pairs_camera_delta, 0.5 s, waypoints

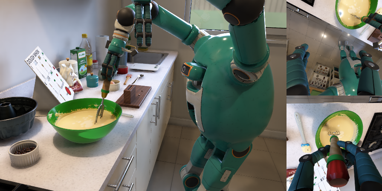R -134 -73 914, -30 94 13, -20 7 -98, 14, tips 0 -16 144, 12 15 145, -12 16 146. L -9 -172 692, -2 93 37, -15 -37 92, 126, tips 0 75 145, 12 -74 147, -12 -74 147. Base. Camera 497, 2 -93 -37

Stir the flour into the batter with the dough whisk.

R: position x=-73 y=-1 z=-6 rotation rx=+0.2 ry=+0.1 rz=-0.3 grip=-14 thumb thumb_x=+0 thumb_y=+25 thumb_z=-13 index index_x=+0 index_y=-20 index_z=-9 middle middle_x=+0 middle_y=-22 middle_z=-9 | L: position x=+0 y=+0 z=+0
